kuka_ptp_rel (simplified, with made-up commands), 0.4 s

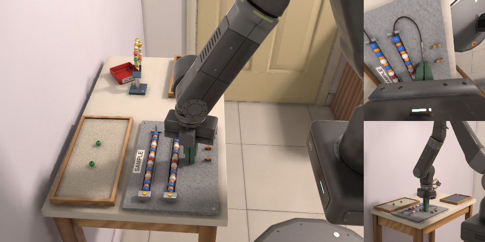R joints -7 45 106 2 30 107, 466 -9 13, 0 1 -100, -98 20 1, 1. Torso joints 484. Base. Camera 443 575 637, 6 -75 -66, -100 -7 0

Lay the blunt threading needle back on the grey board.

PTP_REL {A1 -0.09, A2 0.13, A3 -0.04, A4 -0.02, A5 -0.11, A6 0.26}
GRIP(9.3)
